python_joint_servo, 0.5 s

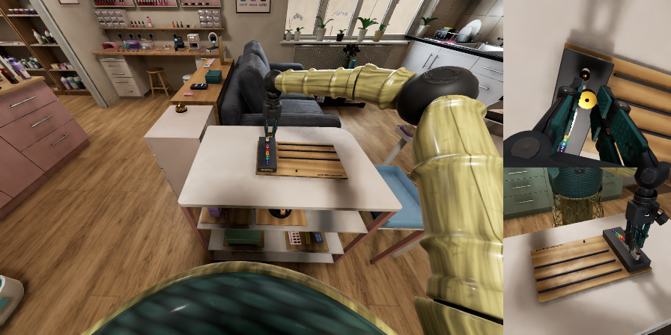R joints 110 7 66 70 -63 -78 -135, 853 116 114, -1 -1 -100, 20 -98 0, 22. Torso joints 466. Camera 130 21 577, 69 18 -70, 26 -97 0
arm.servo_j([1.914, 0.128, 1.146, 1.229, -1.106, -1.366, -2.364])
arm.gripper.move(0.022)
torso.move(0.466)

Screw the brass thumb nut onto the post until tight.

arm.servo_j([1.907, 0.103, 1.144, 1.197, -1.104, -1.363, -2.369])
arm.gripper.move(0.017)
